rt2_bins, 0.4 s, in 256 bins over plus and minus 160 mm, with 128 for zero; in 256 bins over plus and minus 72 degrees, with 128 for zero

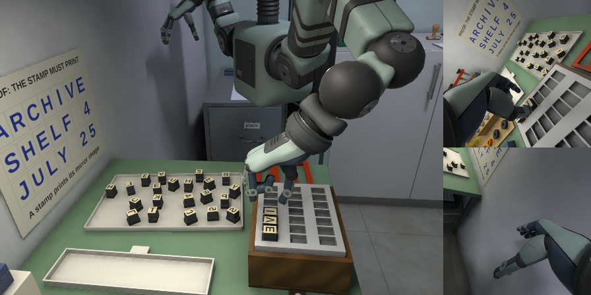R 282 -139 251, 0 0 -100, 100 0 0, 81, tips 13 -10 103, 18 89 104, 3 90 105, -11 90 102. L 344 544 117, 1 2 -100, -84 54 0, 20, tips 12 -16 104, 13 -62 105, 5 -36 61, -9 -34 54. Base. Camera 547 906 425, -30 -83 -47, -93 37 -5

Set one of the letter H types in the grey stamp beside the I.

0 128 128 128 128 128 128 0 128 128 128 128 128 128 128 128 128 128 128 128 144 76 130 128 128 84 192 128 128 128 128 128 128 128 128 128 128 128 128 128 128 128
